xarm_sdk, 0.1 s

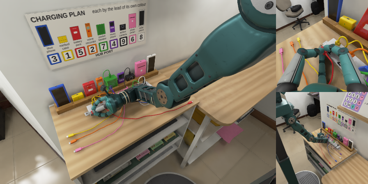R 517 195 39, 45 75 -49, 51 -67 -55, 4, tips 0 -2 145, 12 7 152, -13 8 152. Base. Camera 10 283 592, 61 -42 -67, -55 -83 1
arm.set_servo_cartesian([517.3, 194.7, 39.1, -132.0, -42.7, 0.4])
arm.set_gripper_position(24)
arm.move_thumb(0.0, -2.0, 145.4)
arm.move_index(12.4, 7.1, 151.6)
arm.move_middle(-13.0, 7.5, 151.6)
base.move(0.0, 0.0, 0.0)

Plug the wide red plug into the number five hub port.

arm.set_servo_cartesian([513.1, 194.9, 43.1, -131.9, -42.8, 0.3])
arm.set_gripper_position(100)
arm.move_thumb(0.0, 5.8, 140.2)
arm.move_index(-20.6, -9.9, 124.7)
arm.move_middle(20.0, -9.5, 125.6)
